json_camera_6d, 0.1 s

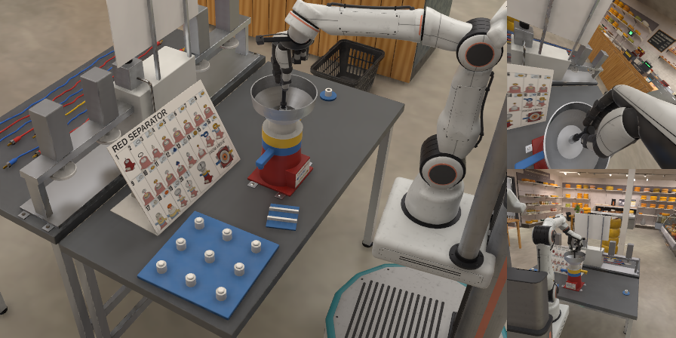R 86 -257 1782, 0 75 66, -17 -65 74, 17, tips 21 44 177, 34 80 178, 8 84 178, -15 61 80, -31 59 73. Base. Camera 2086, 0 -76 -65
{"arm": {"position": [0.086, -0.257, 1.782], "rotation": [-0.986, 0.112, -0.125, -0.168, -0.648, 0.743], "gripper": 0.017, "thumb": [0.021, 0.044, 0.177], "index": [0.034, 0.080, 0.178], "middle": [0.008, 0.084, 0.178], "ring": [-0.015, 0.061, 0.080], "little": [-0.031, 0.059, 0.073]}, "base": [0.000, 0.000, 0.000]}

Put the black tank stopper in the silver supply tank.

{"arm": {"position": [0.086, -0.254, 1.786], "rotation": [-0.986, 0.112, -0.125, -0.168, -0.649, 0.742], "gripper": 0.002, "thumb": [0.022, 0.051, 0.176], "index": [0.034, 0.077, 0.177], "middle": [0.008, 0.079, 0.176], "ring": [-0.014, 0.062, 0.079], "little": [-0.031, 0.059, 0.073]}, "base": [0.000, 0.000, 0.000]}
